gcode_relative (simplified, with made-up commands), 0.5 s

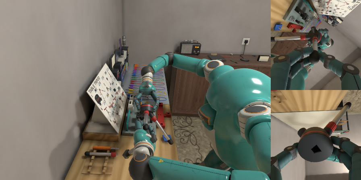R 448 8 254, -3 90 -43, -100 -3 0, 56, tips 0 -39 145, 12 35 146, -12 34 146. L 451 206 299, -1 -98 -22, 59 -18 78, 9, tips 0 13 145, 12 -13 146, -12 -14 146. Base. Camera 453 751 747, 6 -88 -47, -100 -8 1

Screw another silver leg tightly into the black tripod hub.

T1 G91 G1 X0.0 Y0.0 Z0.0 A0.0 B0.0 C0.0 S41.2
T2 G91 G1 X-2.3 Y-0.1 Z-0.3 A7.2 B-50.1 C-15.5 S0.0
